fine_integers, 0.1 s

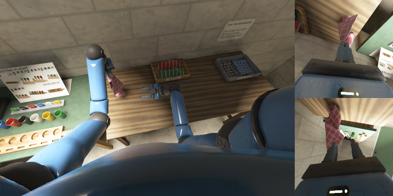R 507 -68 242, 32 81 -50, -90 10 -42, 43. L 626 128 360, 29 -4 -96, -20 98 -10, 3. Base. Camera 95 -13 932, 47 -9 -88, -19 -98 0
50705,-6817,24213,-15898,14034,4178,4261,62625,12796,35985,-3040,28375,-1038,314,0,0,0

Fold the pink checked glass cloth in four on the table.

50433,-7146,23617,-14869,14645,4785,4561,62091,12396,36360,-5146,27969,-1345,349,-3,6,2
